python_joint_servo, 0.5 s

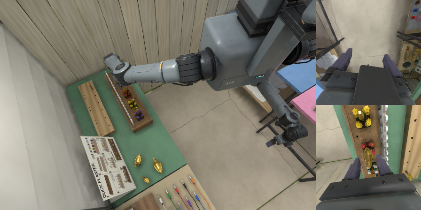R joints -42 56 -118 47 63 -9 -90, -355 -591 1004, 0 0 -100, 30 -95 0, 48. L joints -21 -5 14 108 -12 -87 -3, 300 300 978, 0 0 -100, 0 -100 0, 94. Torso joints 723. Base. Camera 456 -423 2117, -46 4 -89, 20 98 -6
right.servo_j([-0.741, 0.980, -2.065, 0.816, 1.108, -0.150, -1.566])
right.gripper.move(0.048)
left.servo_j([-0.359, -0.079, 0.236, 1.882, -0.201, -1.512, -0.047])
left.gripper.move(0.094)
torso.move(0.723)
base.move(0.000, 0.000, 0.000)

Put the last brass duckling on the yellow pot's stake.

right.servo_j([-0.488, 1.326, -2.122, 1.382, 1.023, -0.123, -1.879])
right.gripper.move(0.054)
